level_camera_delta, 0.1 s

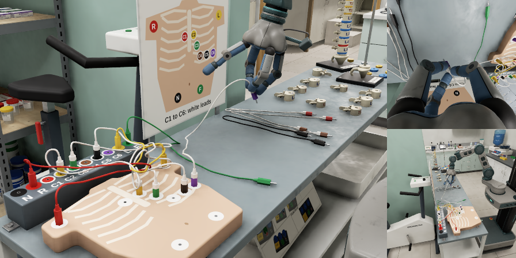R 143 292 980, -26 96 -4, -95 -26 -18, 123, tips 0 -24 161, 10 0 154, 0 119 142, -10 0 154. Base. Camera 459, 0 39 92, 100 0 0

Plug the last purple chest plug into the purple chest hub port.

R463497460499523507498t500502499i490500494r511500494 B500500500
